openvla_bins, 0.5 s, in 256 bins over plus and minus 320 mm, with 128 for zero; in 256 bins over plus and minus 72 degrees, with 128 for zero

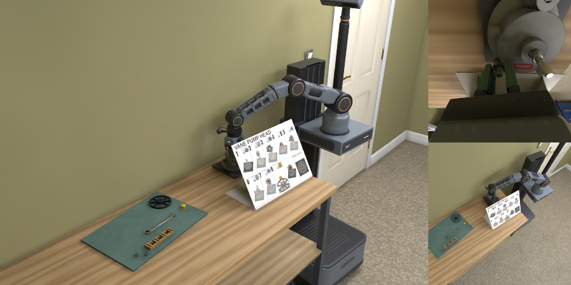R 99 57 2144, 2 90 43, 57 -36 74, 21. Base. Camera 1097, -2 -90 -43

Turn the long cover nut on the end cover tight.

128 128 128 127 116 123 1 128 128 128
